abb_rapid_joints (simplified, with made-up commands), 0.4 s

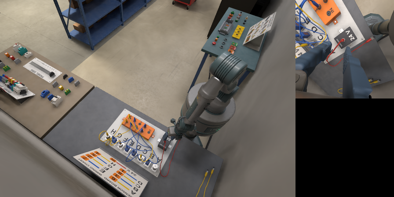R joints 64 29 139 -46 10 -10, 164 -346 179, -8 -13 -99, 14 98 -14, 38. Torso joints 400. Base. Camera 493 -655 1254, -52 18 -84, 25 97 5
MoveAbsJ [63.9,28.7,139.3,-46.3,10.3,-10.3], v10, fine, tool0;
g_MoveTo 37.6;
Set_torso [400.0];
Set_base [0.0,0.0,0.0];

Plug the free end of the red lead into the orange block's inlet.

MoveAbsJ [55.8,29.9,136.7,-40.9,21.1,-11.0], v100, fine, tool0;
Set_base [0.2,0.1,0.0];
